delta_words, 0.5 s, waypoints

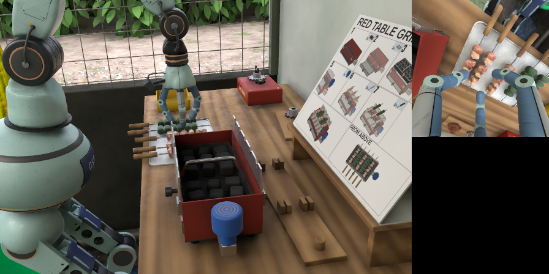R -86 401 998, 1 100 -2, -13 2 99, 50, tips 0 -33 146, 29 16 147, -29 17 147. Base. Camera 507, -2 42 91, 100 5 0

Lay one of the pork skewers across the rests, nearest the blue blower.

R left 15 down 39 away 77 tipaway 1 cw 1 tipleft 1 close 1t500500500i499500500m500500500
